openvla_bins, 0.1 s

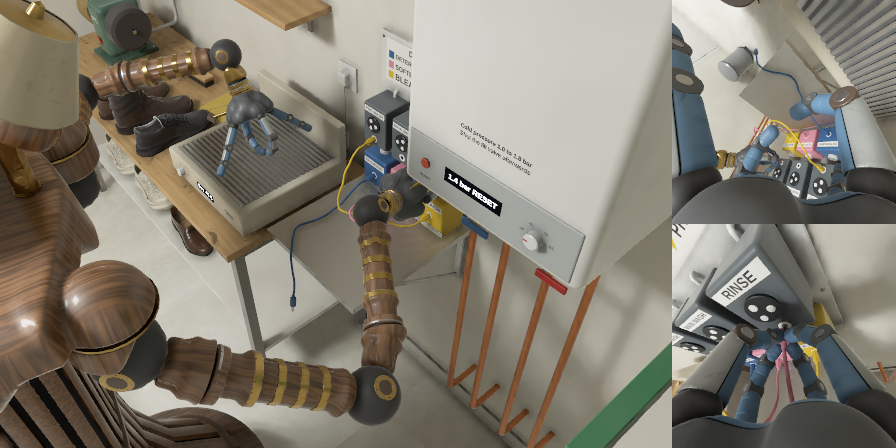R 227 -106 1616, 53 -29 80, -7 92 38, 8, tips 0 -12 177, 14 0 177, 1 16 178, -16 0 177. L -187 -190 1708, 35 88 32, -52 -10 85, 29, tips 0 24 163, 144 0 160, 0 -24 163, -146 0 158. Base. Camera 2115, -4 -71 -70

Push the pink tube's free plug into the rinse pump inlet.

131 127 130 128 128 128 0 128 128 128 128 128 128 128 128 128 128 128 128 128 128 128 128 128 128 37 128 128 128 128 128 128 128 128 128 128 128 128 128 128 128
